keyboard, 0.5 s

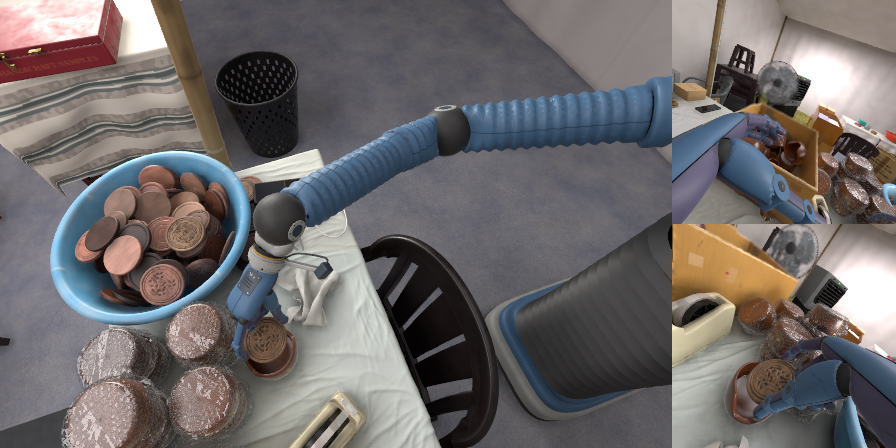R -158 681 159, 5 97 -24, -68 -14 -72, 45, tips 19 8 147, 23 105 143, 6 31 68, -9 28 62. L 151 446 -152, -83 38 41, 47 5 88, 116, tips 15 27 139, 23 -111 142, 6 -111 142, -11 -111 137. Camera 785, -4 87 49, 100 4 0

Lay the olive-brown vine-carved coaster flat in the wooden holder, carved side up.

R> f36 s11 i4 q2 j5 x15 L> s1
